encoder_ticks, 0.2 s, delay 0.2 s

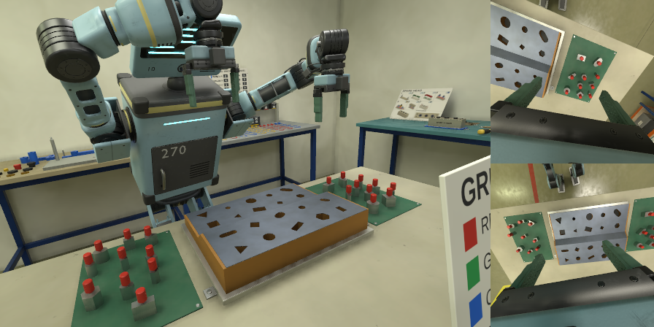R joints 151 14 -88 84 -56 103 -105, 425 -26 357, 1 0 -100, 0 100 0, 110. L joints 152 52 -109 90 -68 101 -143, 501 335 278, 1 0 -100, 0 100 0, 110. Torso joints 416. Base. Camera 995 -322 378, -80 52 -29, 56 82 -7
3767,2205,1047,3004,1408,3218,853,110,3781,2636,812,3073,1276,3194,419,110,416,0,0,2048

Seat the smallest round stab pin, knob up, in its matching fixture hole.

3770,2212,1050,3018,1411,3217,860,110,3787,2639,813,3084,1277,3196,428,110,416,73,35,1985
